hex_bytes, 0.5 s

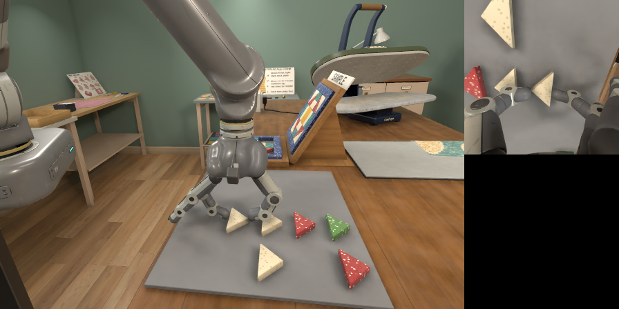R 1 318 465, -1 100 0, -99 -1 14, 36, tips 0 -31 158, 30 124 157, 0 29 160, -30 116 164. Base. Camera 340, -1 36 93, 100 4 0

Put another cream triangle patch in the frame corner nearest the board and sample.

800800800800800800E5C80082A8008007EF8108007AA7EE80081F7E6800800800
